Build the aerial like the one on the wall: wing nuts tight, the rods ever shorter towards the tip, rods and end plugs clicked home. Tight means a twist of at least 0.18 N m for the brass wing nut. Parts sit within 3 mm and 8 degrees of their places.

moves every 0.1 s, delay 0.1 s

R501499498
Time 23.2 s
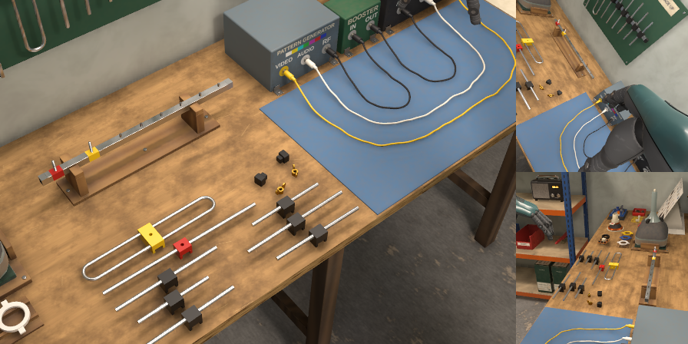C549 R571681495501600500409501540096t515488623i521606624m504606625r487607622l472604602e653674523

R501497498
R500490499e502492500
R500483499e502484500
R500480498e503480500
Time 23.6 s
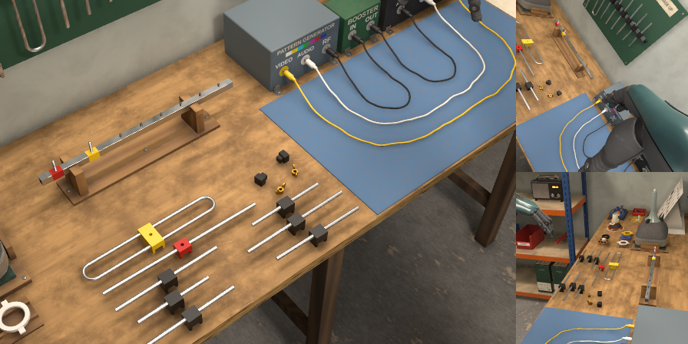C549 R571678495501600500409501540096t515488623i521606624m504606625r487607622l472604602e653673523

R501485498e503486500
Re503494500
R501498499
hold
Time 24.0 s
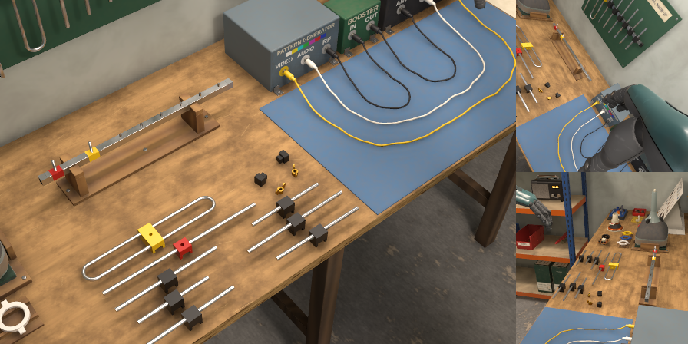C549 R571674495501600500409501540096t515488623i521606624m504606625r487607622l472604602e653667523

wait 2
R499500498
R492505498499503500500
R479514497498506499500e488498501
R466526496497510499500e480495500
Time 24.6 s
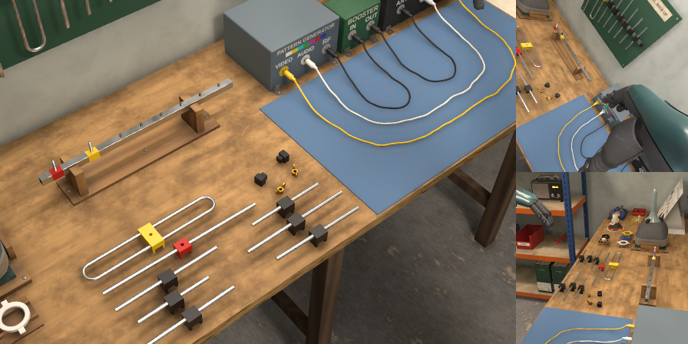C549 R570674495501600500409501542096t515488623i521606624m504606625r487607622l472604602e653667523

R457536495498513499500e472494499
R453545495498515499500e468494498
R453551495500515500500e465494496
R457555496501514501500e465495494
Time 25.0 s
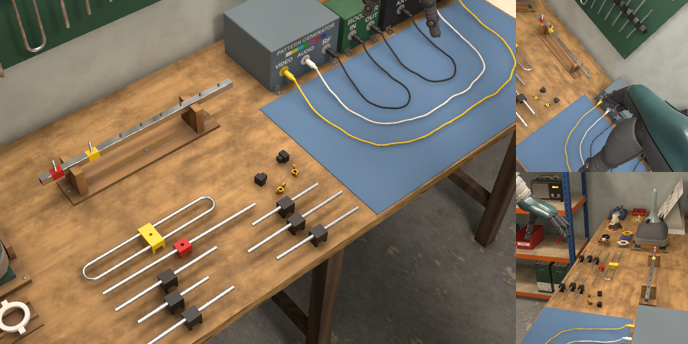C549 R554688494503600496417505556096t515488623i521606624m504606625r487607622l472604602e641664522

R464554496503513501500e467497494
R472547497503510502500e471497493
R480537497503507502500e478498494
R488523498503505502500e486499496
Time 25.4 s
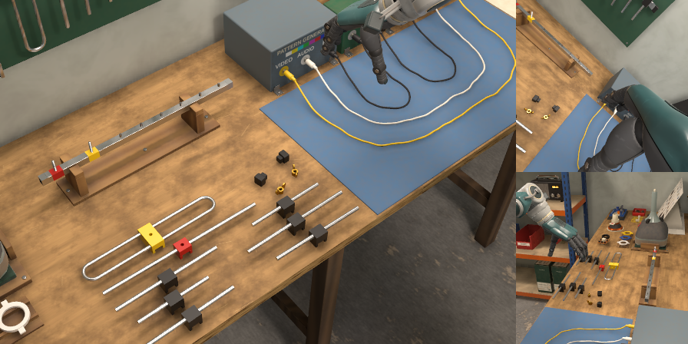C549 R538710493502600498428503570096t515488623i521606624m504606625r487607622l472604602e627662520

R495510499e493500498
R499502499
hold
hold
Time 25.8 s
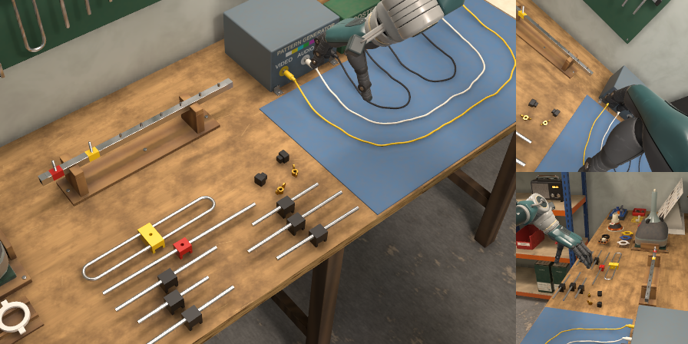C549 R535716493500600500431500573096t515488623i521606624m504606625r487607622l472604602e623661519

hold
hold
R501499498
R501499497
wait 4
Ri499500500m500490500r500497501
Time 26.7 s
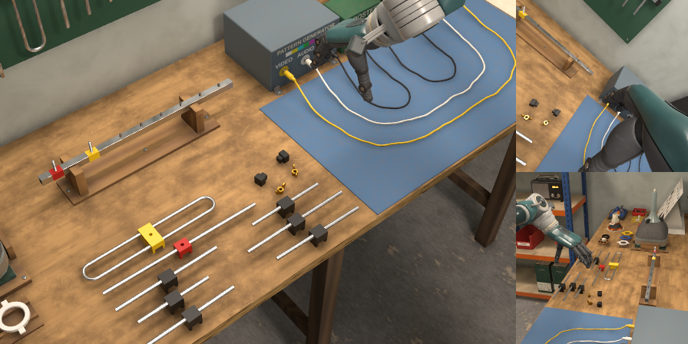C549 R535716493500600500431500573096t515488623i521606624m504606625r487607622l472604602e623661519

Ri497500500m500466493r500476499l501488505
Ri495500500m501445471r501442481l504457504
Ri495500500m502450457r502440455l507437481
Rm502472461r503461449l506449456
